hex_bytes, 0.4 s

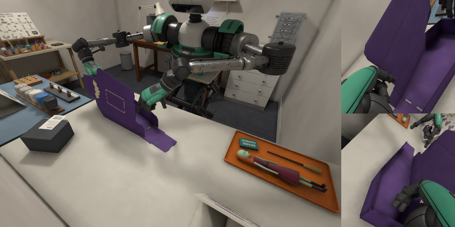R -359 388 761, 1 100 0, 74 0 -68, 31, tips 15 24 125, 24 70 126, 7 70 126, -10 40 67, -21 39 60. L -73 367 532, -5 97 24, 96 -1 28, 71, tips 15 12 123, 15 -105 124, 6 -44 74, -10 -40 66, -21 -39 59. Base. Camera 1272, 2 59 81, 100 -3 0

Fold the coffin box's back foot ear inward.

848B70746864803912AC78008008008008008008008008008008008008008008007FC8038018058067E1423800800800800800800800800800800800800800800800800800800
